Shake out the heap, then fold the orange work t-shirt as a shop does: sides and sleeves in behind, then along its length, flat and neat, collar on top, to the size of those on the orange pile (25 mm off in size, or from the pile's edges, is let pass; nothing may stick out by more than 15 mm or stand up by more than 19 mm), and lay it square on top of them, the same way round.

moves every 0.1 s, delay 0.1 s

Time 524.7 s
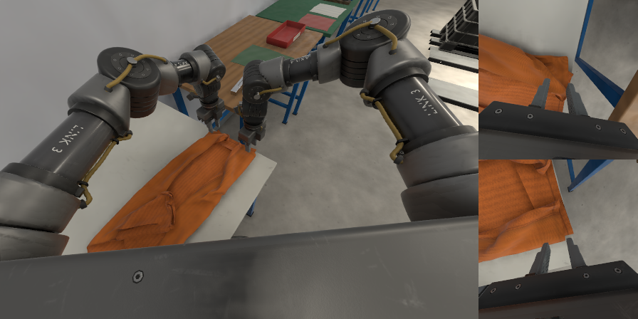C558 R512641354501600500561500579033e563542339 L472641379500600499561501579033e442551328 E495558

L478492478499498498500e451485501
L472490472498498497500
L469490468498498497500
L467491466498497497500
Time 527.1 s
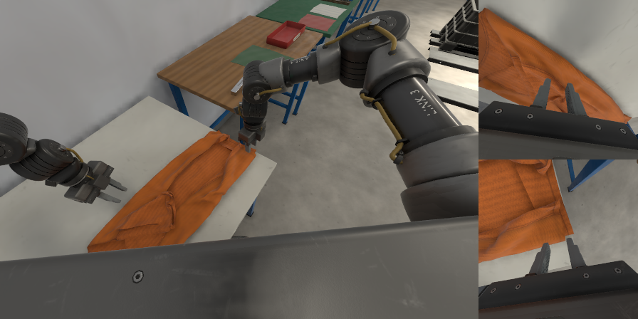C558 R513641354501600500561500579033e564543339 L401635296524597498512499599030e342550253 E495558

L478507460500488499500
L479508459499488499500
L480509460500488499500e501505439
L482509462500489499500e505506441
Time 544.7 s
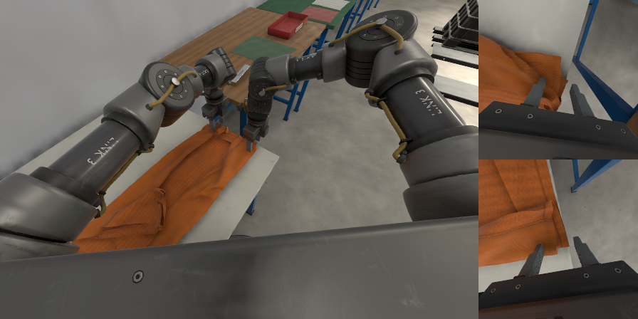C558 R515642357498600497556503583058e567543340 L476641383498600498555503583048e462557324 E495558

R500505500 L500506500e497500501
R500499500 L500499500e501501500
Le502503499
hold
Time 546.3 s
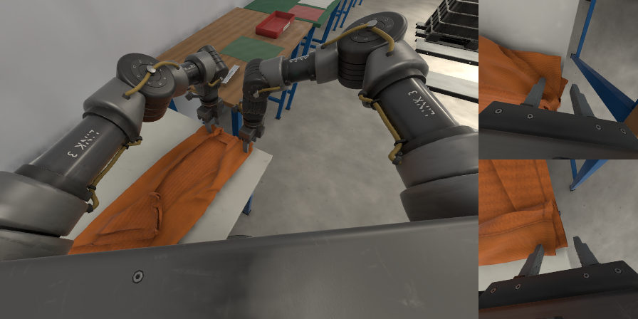C558 R510642356498600497553503585058e562543340 L471641381498600498553503585048e450553328 E495558

R489500501500497500500 L488501498500498499500
R490500500 L488501498500498500500
R493500500500499500500 L492501498500498500500
R496500500500499500500 L496501499
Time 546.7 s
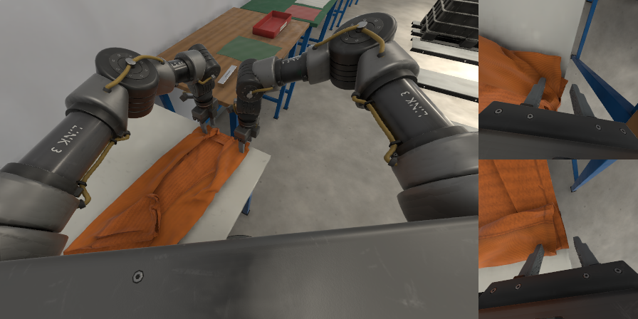C558 R506642356498600497550503586058e558544339 L466641380498600497550503586048e444552328 E495558

hold
hold
hold
hold
R500502500 L500502500499500501500
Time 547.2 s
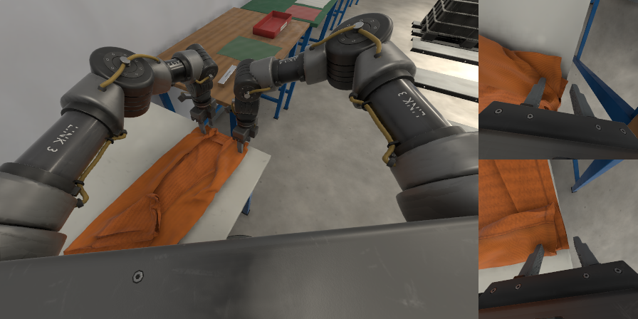C558 R506642356498600497550503587058e558544339 L466641380499600497549503587048e443552328 E495558

R500503500 L500503500498500501500
R501504500 L500503500497501501500
R501503500 L500503500497501501500
L500503500498500502500
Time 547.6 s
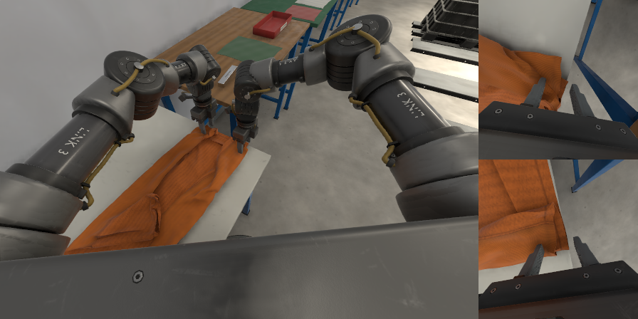C558 R506643356498600497550504587058e558544340 L465642380497600494550507586048e449555327 E495558

L500503500
R501503500
L500503501
hold
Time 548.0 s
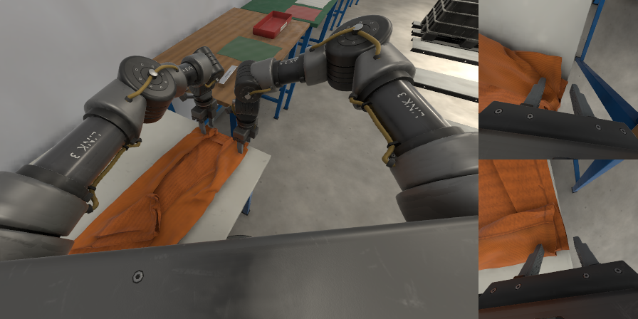C558 R506643356498600497550504587058e558544340 L465642380496600493549508587048e452556327 E495558

hold
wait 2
R500503499500500499495 L500503500500500500496
R500503498
R499503497500500499489 L500504499500501500493
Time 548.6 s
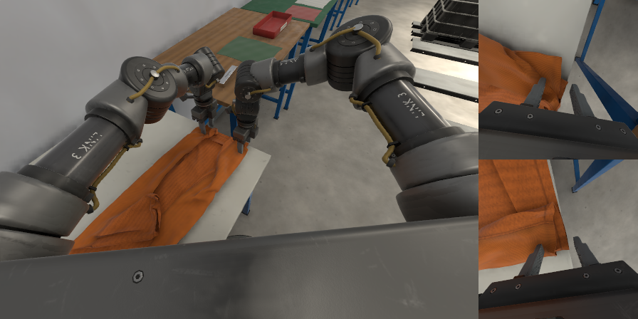C558 R506643356498600496550504587053e558544340 L465642380495600493549509587047e453556327 E495558

R499503498 L500503499
R499503498500500500494 L500503500500500499497
R498503497 L499503500
R499503497501500499495 L499504500500500499497
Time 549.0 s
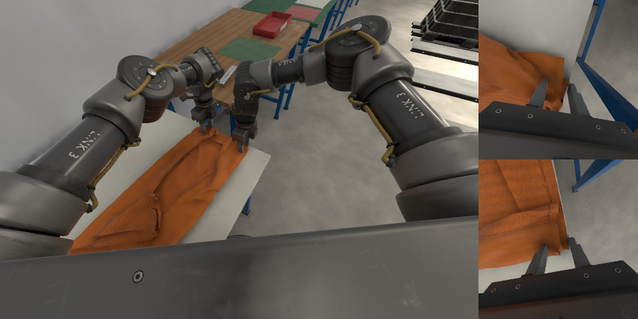C558 R505643355498600496550504586041e558544340 L465642379495600492550509586038e451555327 E495558

R498503497 L499503499
R498503497500500499494 L499503499500500500497
R498503497
R499503498500500500494 L500504500501500500493
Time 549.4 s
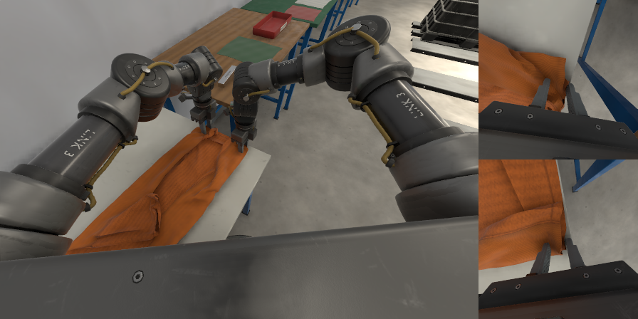C558 R504643354498600497550504586030e557544340 L465642378496600492550509586032e450555328 E495558

hold
R500503500 L500503501
hold
R500503500500500500494 L500504501500500500493
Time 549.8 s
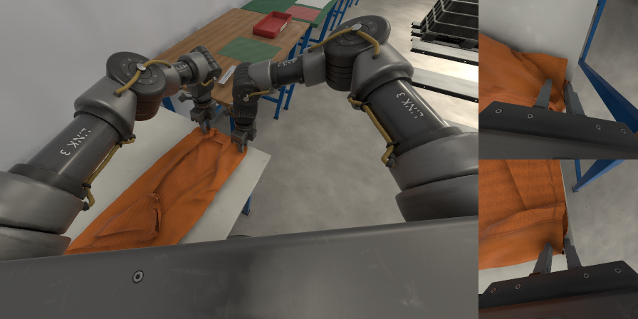C558 R504643354498600497550503586024e557544340 L464642378495600493550509586025e448554328 E495558

hold
L501504501
hold
R500503500500500499494 L501504501500500499493
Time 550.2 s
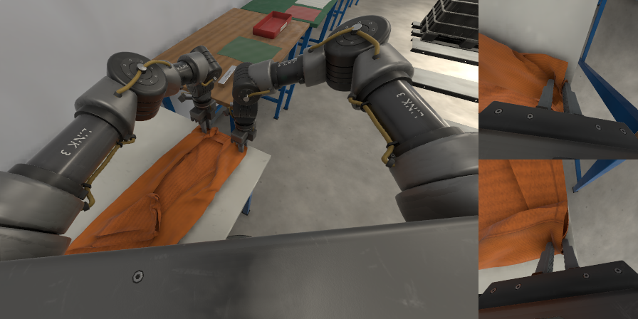C558 R504643353498600497550504586018e557544340 L464642378495600492550509586019e448554328 E495558

hold
R501503501 L501504502
hold
R501503501500499500495 L501504502500500500495
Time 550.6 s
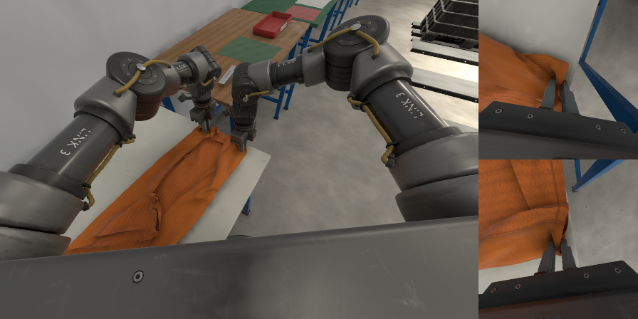C558 R504643353498600497550503586013e557544340 L465642378496600492549509586013e448554328 E495558

hold
hold
L500503501
hold
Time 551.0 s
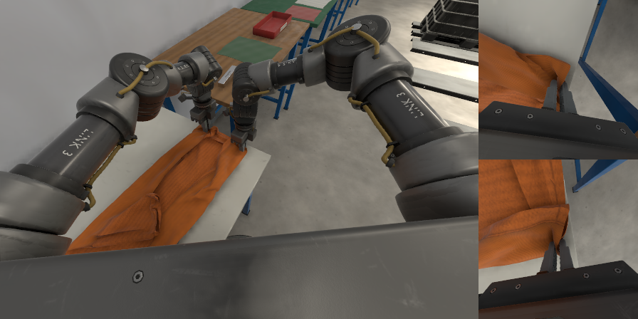C558 R504643354498600497550503587008e557544340 L465642378496600492549509587008e449554328 E495558

L500504502
hold
hold
hold
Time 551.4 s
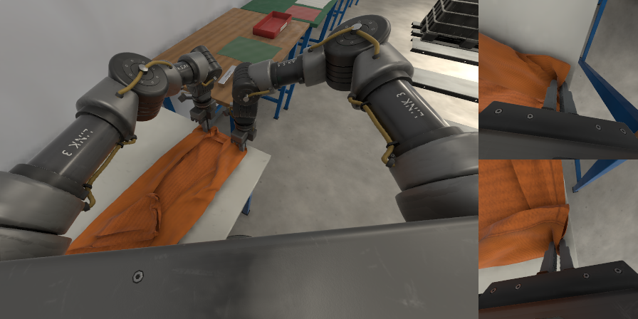C558 R504643353498600498550503587007e557544340 L464642378496600492549509587007e449554328 E495558

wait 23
R500504500
hold
hold
R501503501
hold
hold
hold
hold
hold
R500504500
hold
R500503500
hold
hold
hold
R501503500499500500500
hold
hold
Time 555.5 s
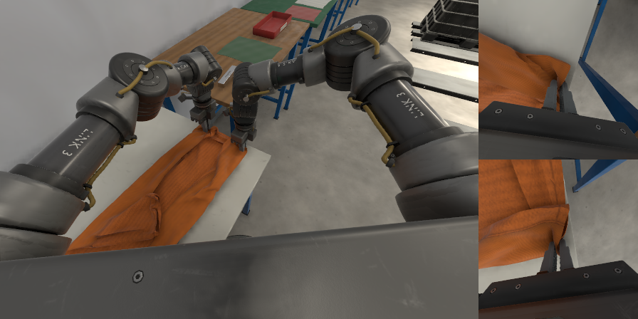C558 R504642353498600497550504587007e557544340 L465642378496600492549509587007e449554328 E495558

hold
R500504501
hold
R500503500
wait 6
R500501501 L500502501501501500500
R500499501 L500500501502501499500
